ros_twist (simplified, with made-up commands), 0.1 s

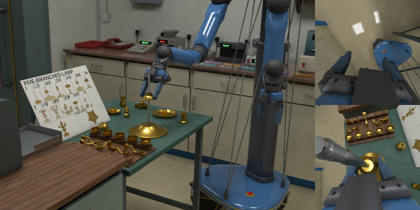R 695 80 178, 55 33 -77, 51 -86 -1, 59. L 277 419 106, 0 0 -100, 0 -100 0, 94. Base. Camera 1578 1683 673, -48 -83 -28, -87 50 2

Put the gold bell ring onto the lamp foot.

right_twist: {linear: {x: 0.000, y: 0.000, z: -0.195}, angular: {x: 0.00, y: 0.00, z: 0.00}}
right_gripper: {position: 0.049}
left_twist: {linear: {x: 0.000, y: 0.000, z: 0.000}, angular: {x: 0.00, y: 0.00, z: 0.00}}
left_gripper: {position: 0.094}
cmd_vel: {linear: {x: 0.000, y: 0.000}, angular: {z: 0.00}}
